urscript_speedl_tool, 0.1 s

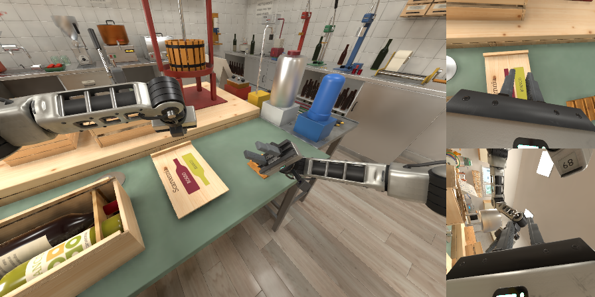R 75 229 273, -78 -55 -30, 61 -79 -12, 28. L -147 268 424, -16 77 62, 97 0 26, 24. Base. Camera 453, 0 63 78, 100 0 0

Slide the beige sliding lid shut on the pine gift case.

speedl(in_tool([0.000, 0.000, 0.000, 0.00, 0.00, 0.00]), a=5) # right
rq_move(190) # right
speedl(in_tool([0.000, 0.000, 0.000, 0.00, 0.00, 0.00]), a=5) # left
rq_move(200) # left
set_base([0.055, 0.001, -0.16])
